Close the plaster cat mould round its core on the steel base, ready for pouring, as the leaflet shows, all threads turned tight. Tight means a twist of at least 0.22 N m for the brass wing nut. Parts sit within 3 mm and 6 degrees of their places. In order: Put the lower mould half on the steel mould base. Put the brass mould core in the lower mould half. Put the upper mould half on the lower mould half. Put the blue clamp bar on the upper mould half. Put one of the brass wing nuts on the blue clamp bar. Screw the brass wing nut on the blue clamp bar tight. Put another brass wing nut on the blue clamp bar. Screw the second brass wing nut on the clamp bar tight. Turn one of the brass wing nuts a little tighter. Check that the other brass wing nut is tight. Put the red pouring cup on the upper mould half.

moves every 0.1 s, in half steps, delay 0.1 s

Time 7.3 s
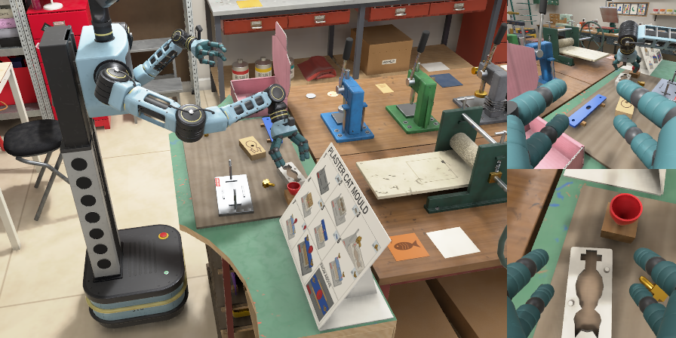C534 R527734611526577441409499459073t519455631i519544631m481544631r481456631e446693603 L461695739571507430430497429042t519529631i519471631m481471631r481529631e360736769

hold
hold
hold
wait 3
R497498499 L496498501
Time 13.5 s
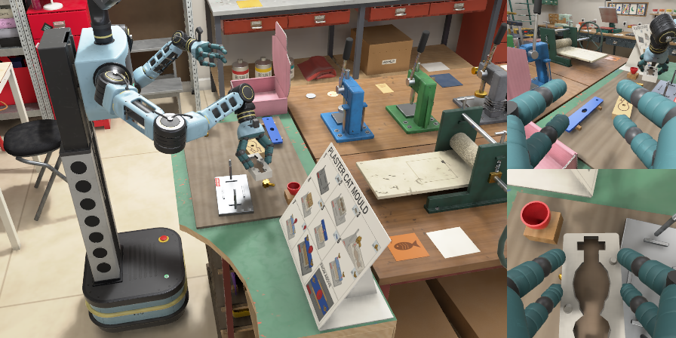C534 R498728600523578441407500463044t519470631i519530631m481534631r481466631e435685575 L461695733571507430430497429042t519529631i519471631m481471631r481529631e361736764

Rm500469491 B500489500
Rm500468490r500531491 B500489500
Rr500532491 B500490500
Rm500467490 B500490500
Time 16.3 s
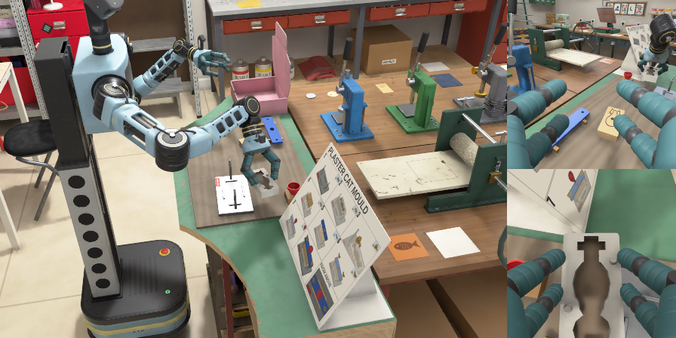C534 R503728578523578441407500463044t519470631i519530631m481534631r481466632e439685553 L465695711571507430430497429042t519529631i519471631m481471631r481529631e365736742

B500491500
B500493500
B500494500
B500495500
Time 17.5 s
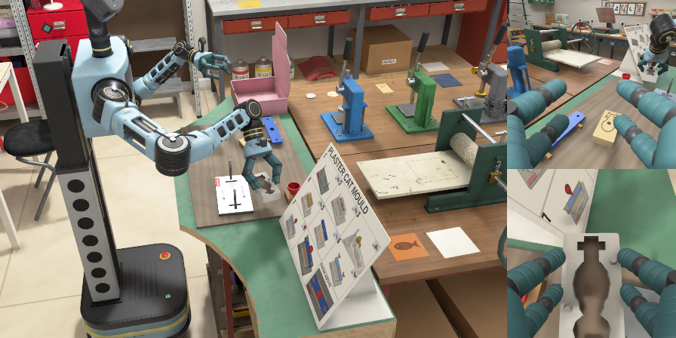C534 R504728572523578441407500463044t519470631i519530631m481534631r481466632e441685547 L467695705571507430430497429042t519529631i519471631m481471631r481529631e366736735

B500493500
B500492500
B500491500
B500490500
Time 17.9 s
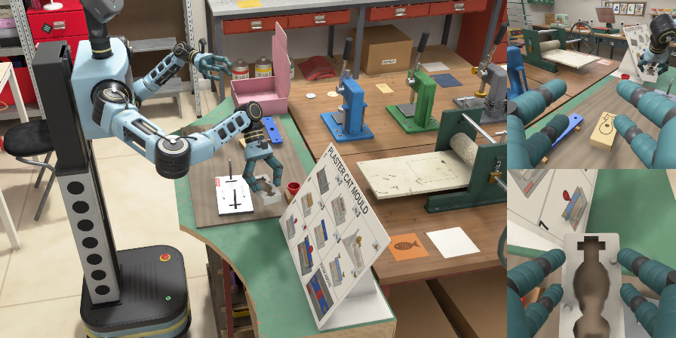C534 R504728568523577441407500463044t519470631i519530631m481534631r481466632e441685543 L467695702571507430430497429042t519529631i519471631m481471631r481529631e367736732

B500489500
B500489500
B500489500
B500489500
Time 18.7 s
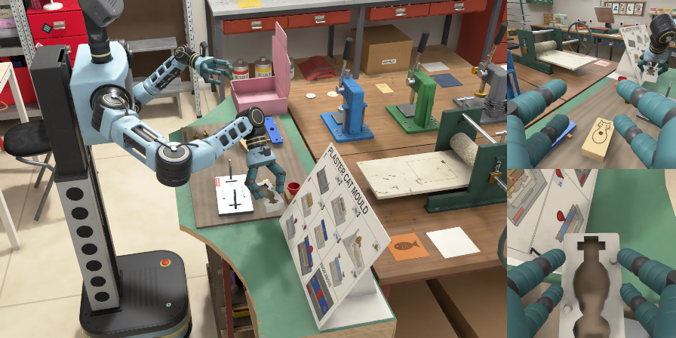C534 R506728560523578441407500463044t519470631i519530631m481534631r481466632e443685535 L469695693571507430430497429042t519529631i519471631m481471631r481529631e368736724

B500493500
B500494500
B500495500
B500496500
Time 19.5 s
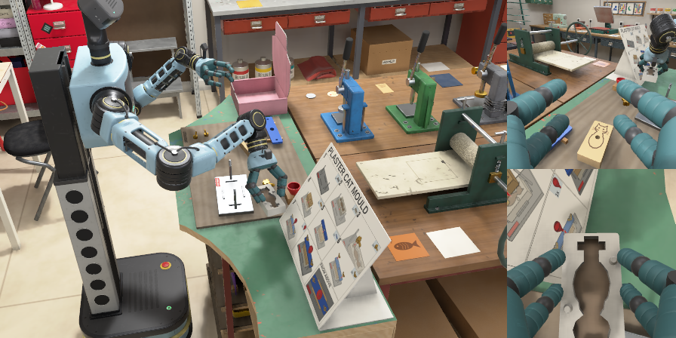C534 R507728556523578441407500463044t519470631i519530631m481534631r481466632e444685531 L470695690571507430430497429042t519529631i519471631m481471631r481529631e369736720

B500496500
B500495500
B500493500
B500492500
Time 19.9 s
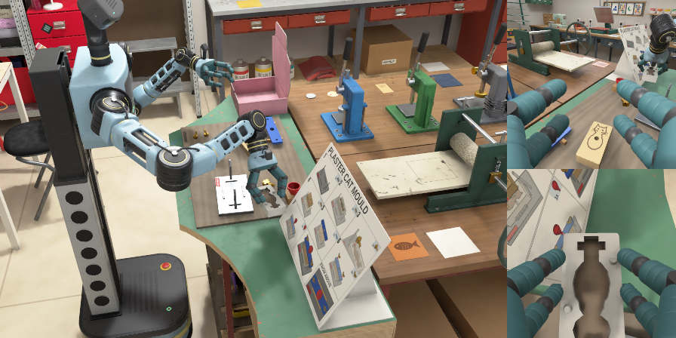C534 R507728555523578441407500463044t519470631i519530631m481534631r481466632e444685530 L470695688571507430430497429042t519529631i519471631m481471631r481529631e369736719

B500492500
B500491500
B500490500
B500489501
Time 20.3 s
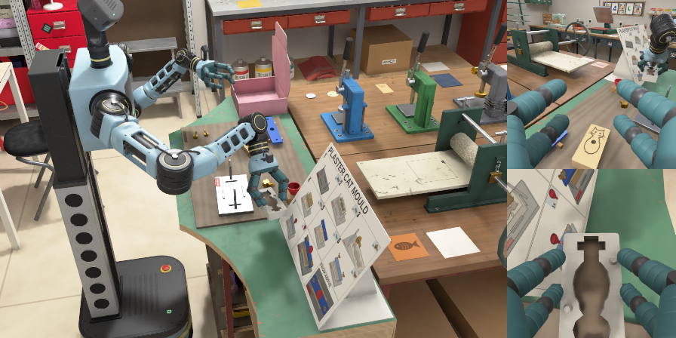C534 R508728551523577441407500463044t519470631i519530631m481534631r481466632e444685526 L470695684571507430430497429042t519529631i519471631m481471631r481529631e370736715

B500489500
B500489500
B500490500
B500490500
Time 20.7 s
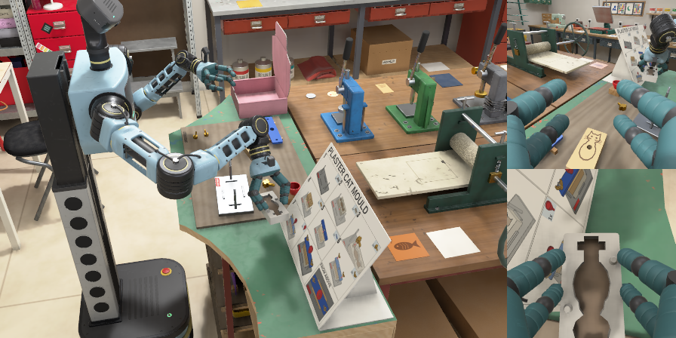C534 R509728547523578441407500463044t519470631i519530631m481534631r481466632e445685522 L471695680571507430430497429042t519529631i519471631m481471631r481529631e371736711

B500490500
B500490500
B500492500
B500493500
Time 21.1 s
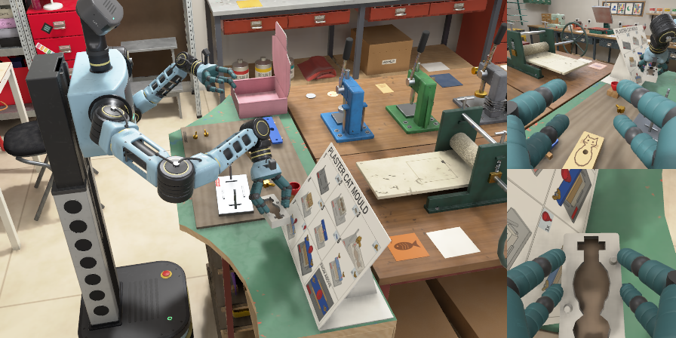C534 R509728543523578441407500463044t519470631i519530631m481534631r481466632e446685518 L472695676571507430430497429042t519529631i519471631m481471631r481529631e371736707

B500494500
B500495500
B500496500
hold
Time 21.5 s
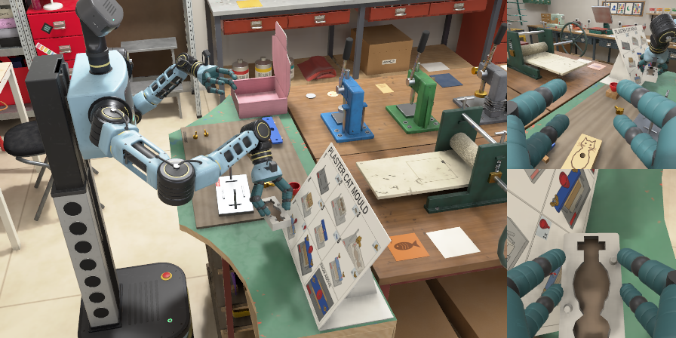C534 R510728541523578441407500463044t519470631i519530631m481534631r481466632e447685515 L473695674571507430430497429042t519529631i519471631m481471631r481529631e372736704

hold
B500499500
B500498500
B500496500
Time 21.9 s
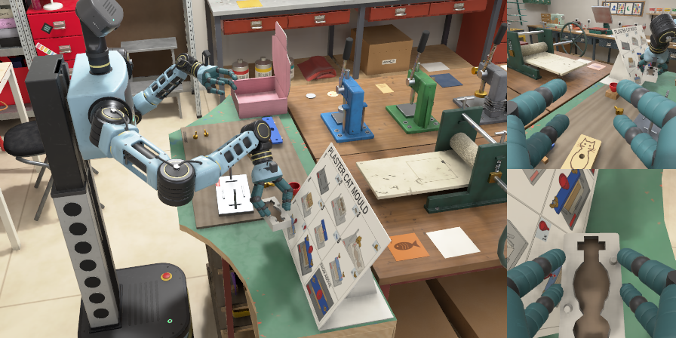C534 R510728540523577441407500463044t519470631i519530631m481534631r481466632e447685515 L473695673571507430430497429042t519529631i519471631m481471631r481529631e372736703

B500495500
B500494500
B500493500
B500491500
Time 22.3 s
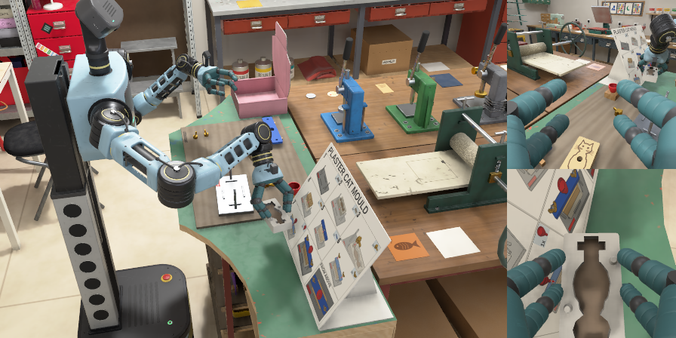C534 R510728538523578441407500463044t519470631i519530631m481534631r481466632e447685513 L473695671571507430430497429042t519529631i519471631m481471631r481529631e372736701

B500490500
B500490500
B500490500
B500490500
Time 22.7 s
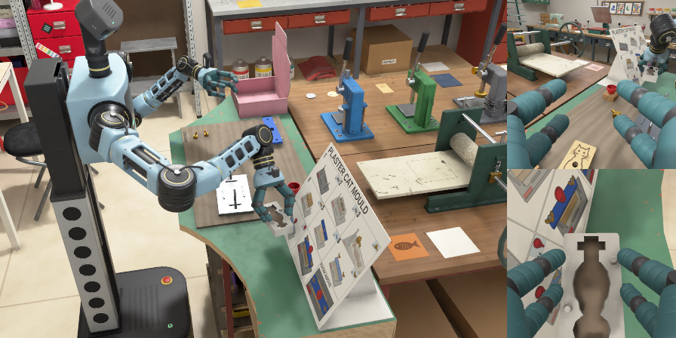C534 R511728534523578441407500463044t519470631i519530631m481534631r481466632e448685509 L474695667571507430430497429042t519529631i519471631m481471631r481529631e373736698

B500489500
B500489500
B500489500
B500490500
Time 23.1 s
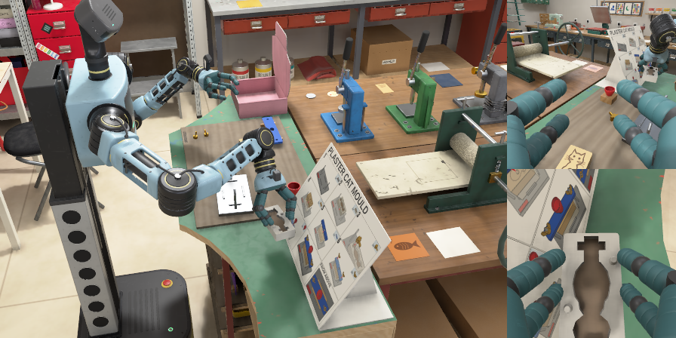C534 R512728529523578441407500463044t519470631i519530631m481534631r481466632e449685504 L475695662571507430430497429042t519529631i519471631m481471631r481529631e374736693

B500491500
B500492500
B500493500
B500494501
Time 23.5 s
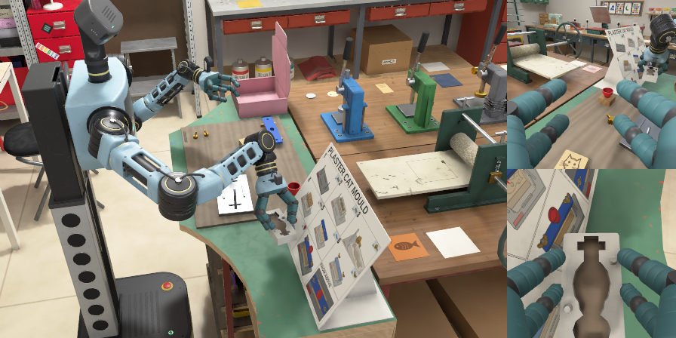C534 R513728526523578441407500463044t519470631i519530631m481534631r481466632e449685501 L475695659571507430430497429042t519529631i519471631m481471631r481529631e375736689

B500495500
B500496500
hold
B500499500
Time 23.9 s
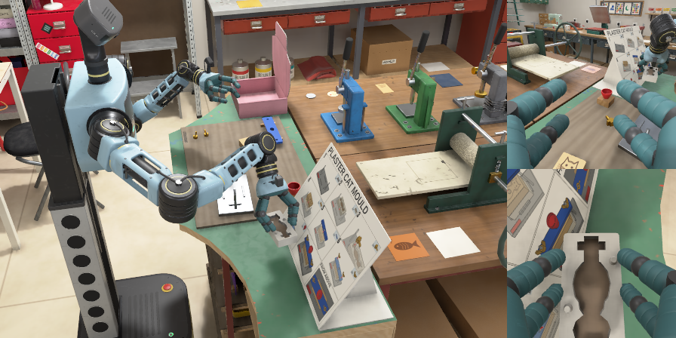C534 R513728524523578441407500463044t519470631i519530631m481534631r481466632e450685499 L476695657571507430430497429042t519529631i519471631m481471631r481529631e375736687

B500499500
B500498500
B500496500
B500495500
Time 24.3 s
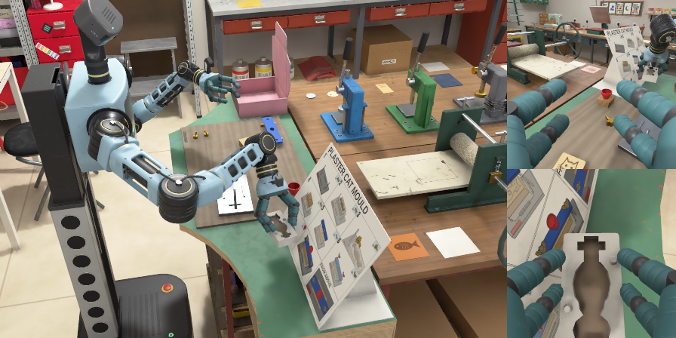C534 R513728524523577441407500463044t519470631i519530631m481534631r481466632e450685498 L476695657571507430430497429042t519529631i519471631m481471631r481529631e375736687

B500493500
B500492500
B500491500
B500491500
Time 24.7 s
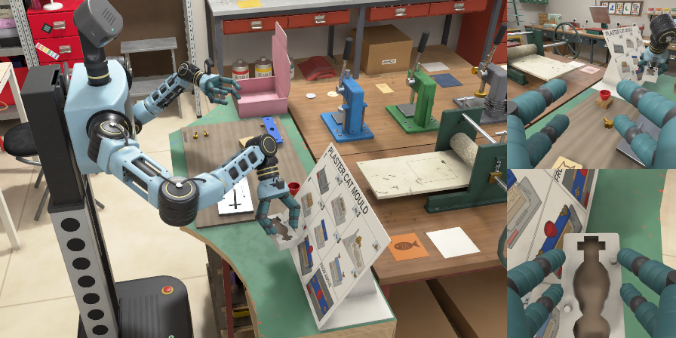C534 R514728520523578441407500463044t519470631i519530631m481534631r481466632e451685495 L476695653571507430430497429042t519529631i519471631m481471631r481529631e375736684

B500490500
B500490500
B500490500
B500489500
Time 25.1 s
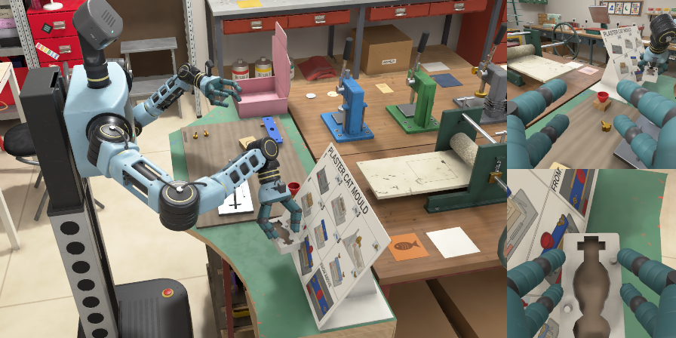C534 R514728516523578441407500463044t519470631i519530631m481534631r481466632e451685491 L477695649571507430430497429042t519529631i519471631m481471631r481529631e376736680

B500489500
B500490500
B500491500
B500491500
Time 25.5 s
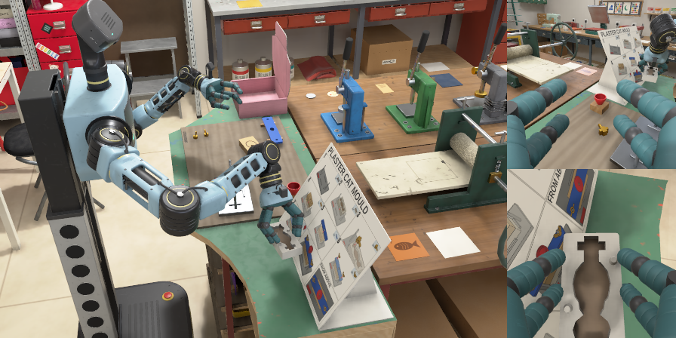C534 R515728512523578441407500463044t519470631i519530631m481534631r481466632e452685486 L478695645571507430430497429042t519529631i519471631m481471631r481529631e377736675

B500492500
B500493500
B500494500
B500496500
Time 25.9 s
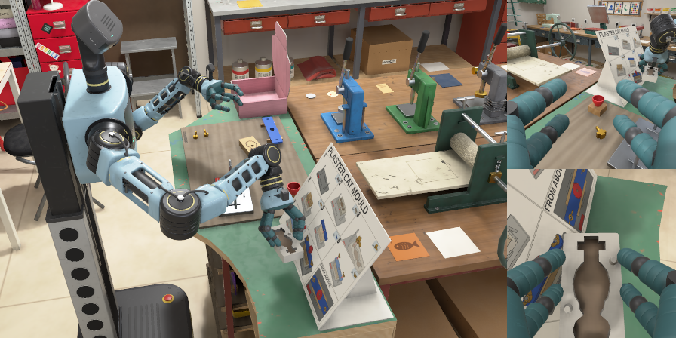C534 R516728509523578441407500463044t519470631i519530631m481534631r481466632e453685484 L479695642571507430430497429042t519529631i519471631m481471631r481529631e378736672

B500497500
hold
hold
hold
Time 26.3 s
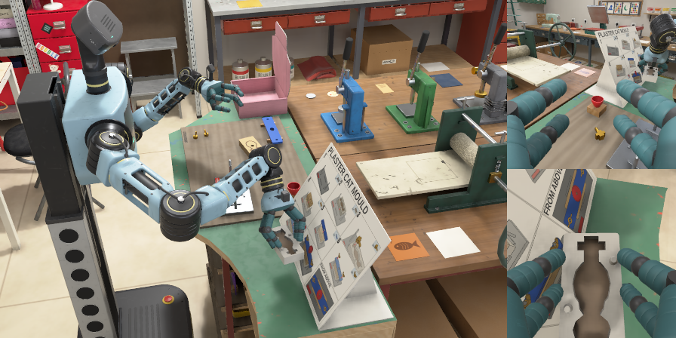C534 R516728508523578441407500463044t519470631i519530631m481534631r481466632e453685482 L479695641571507430430497429042t519529631i519471631m481471631r481529631e378736671

R501472519500484500500
R504444538500468500500
R507410563500446500500
R505392579500432500500
R502398588500424500500
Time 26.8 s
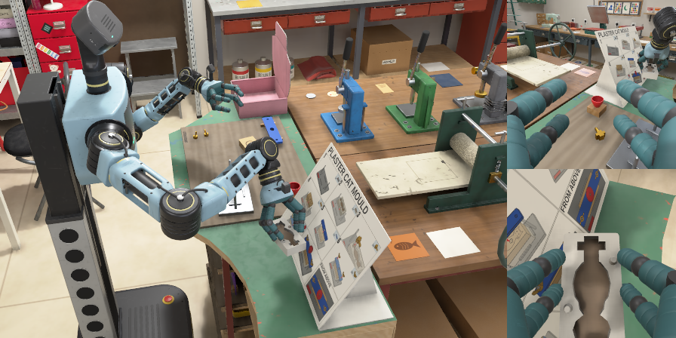C534 R517722512531578445413500451044t519470631i519530631m481534631r481466632e453683482 L479695641571507430430497429042t519529631i519471631m481471631r481529631e378736671

R502416591500420500500
R497446592500418500500
R495470591500416500500
R489488590500416500500
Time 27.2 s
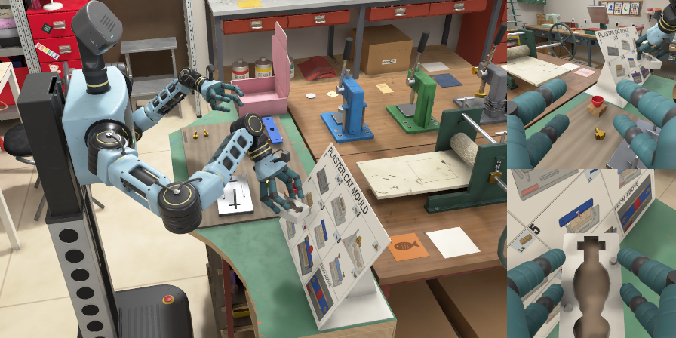C534 R518708526550578462440500420044t519470631i519530631m481534631r481466632e454679482 L479695641571507430430497429042t519529631i519471631m481471631r481529631e378736671

R483494589500416500500
R480498587501416502500
R474498586501416502500
R471498585501416502500
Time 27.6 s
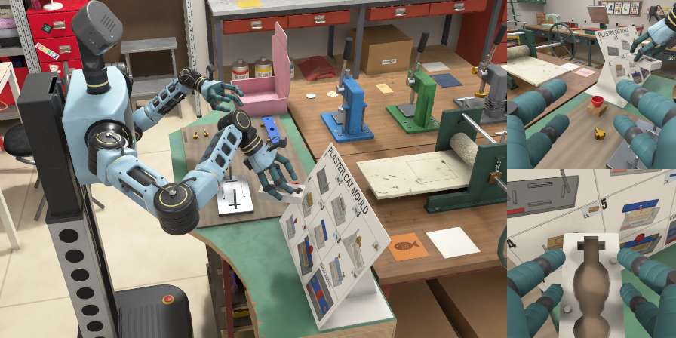C534 R517707541561578486480499402044t519470631i519530631m481534631r481466632e452678480 L479695641571507430430497429042t519529631i519471631m481471631r481529631e378736671

R466498584503416501500
R463498584503416501500
R457498583503416501500
R453498581502416499500
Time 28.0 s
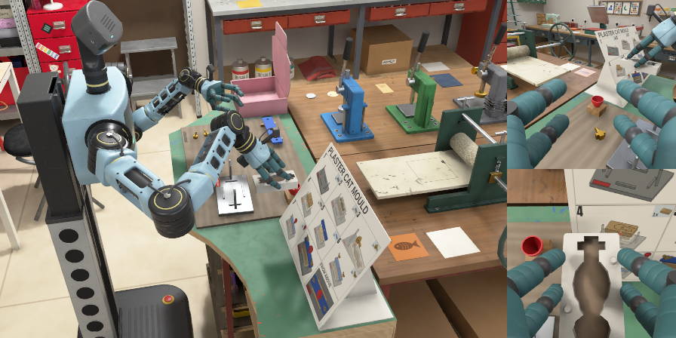C534 R512707554560578514524499403044t519470631i519530631m481534631r481466632e449678478 L479695641571507430430497429042t519529631i519471631m481471631r481529631e378736671

R451498580500416500500
R445498579500416500500
R441498580501414502500e510502510
R437498577503414501500e512498511
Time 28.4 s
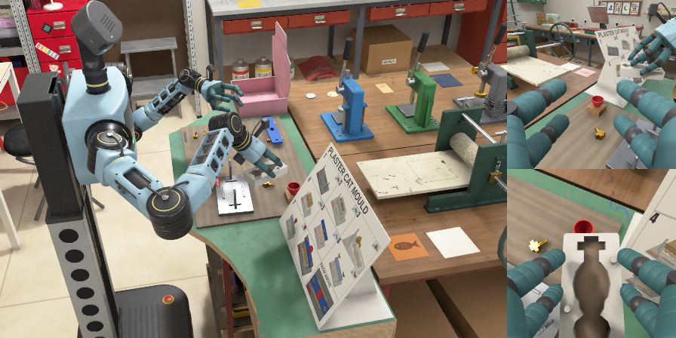C534 R505707567549579538563498423044t519470631i519530631m481534631r481466632e449679477 L479695641571507430430497429042t519529631i519471631m481471631r481529631e378736671

R432498578503416501500e520500518
R428498576503416501500e528508530
R424500576501416502500
R420514574501418502500
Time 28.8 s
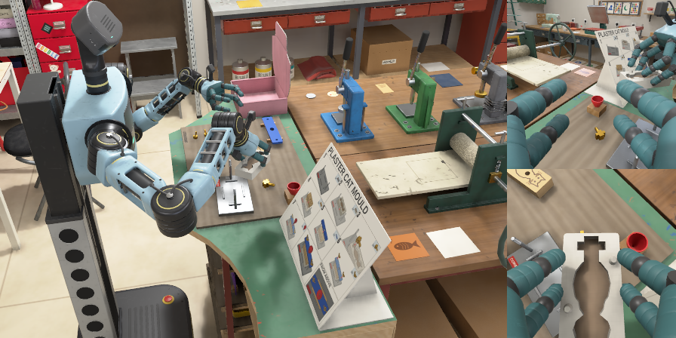C534 R494707579527579555591499458044t519470631i519530631m481534631r481466632e451679479 L479695641571507430430497429042t519529631i519471631m481471631r481529631e378736671

R419534570501422502500
R429562559501434502500
R446588545501448502500
R465608527500468500500
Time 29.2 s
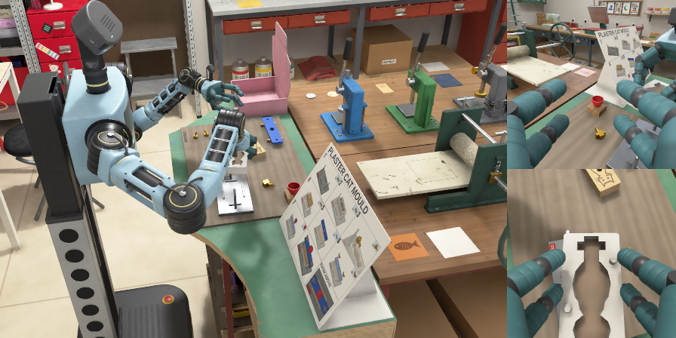C534 R482711590502579561600499498044t519470631i519530631m481534631r481466632e456683486 L479695641571507430430497429042t519529631i519471631m481471631r481529631e378736671

R479616512
R488608503
R493592500
R496562498
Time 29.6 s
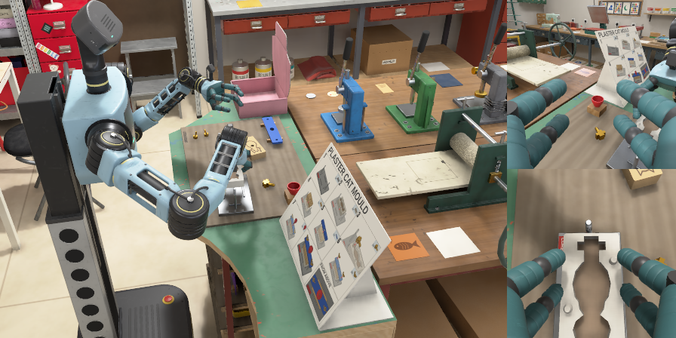C534 R478728594493579561599499512044t519470631i519530631m481534631r481466632e456690488 L479695641571507430430497429042t519529631i519471631m481471631r481529631e378736671

hold
R499512498500500500500
R499502498
hold
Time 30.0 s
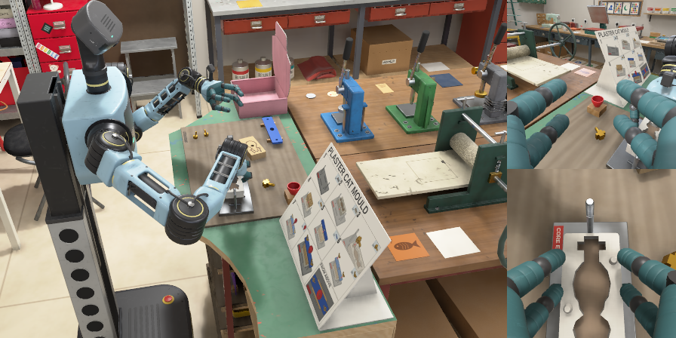C534 R477736594493579561599499512044t519470631i519530631m481534631r481466632e455693488 L479695641571507430430497429042t519529631i519471631m481471631r481529631e378736671

hold
R497500499
R497504499
R496510498501500502500
R496516498
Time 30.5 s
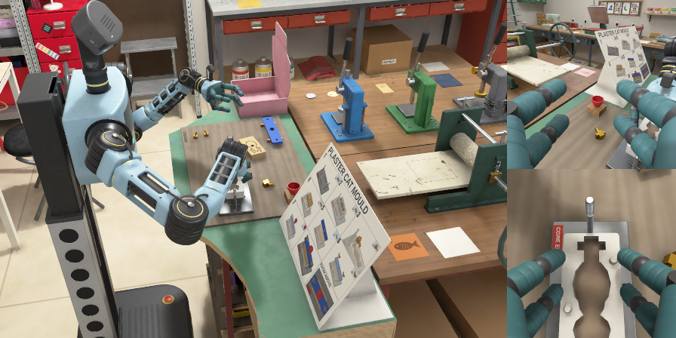C534 R477737594493579561599499513044t519470631i519530631m481534631r481466632e455693488 L479695641571507430430497429042t519529631i519471631m481471631r481529631e378736671

R498522497
R499526498
R499524498
R497520499
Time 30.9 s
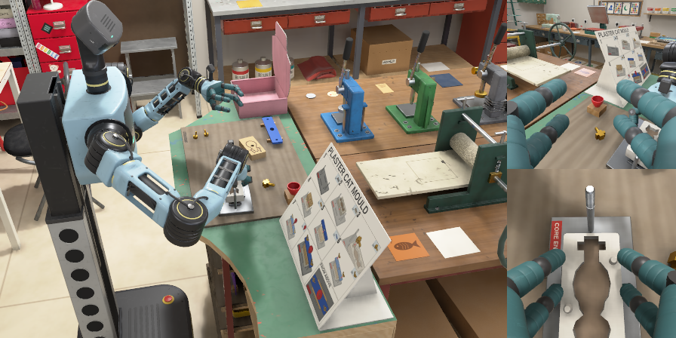C534 R477740594492578562599500513044t519470631i519530631m481534631r481466632e455695488 L479695641571507430430497429042t519529631i519471631m481471631r481529631e378736671

R497512499
R497506499
hold
hold
hold
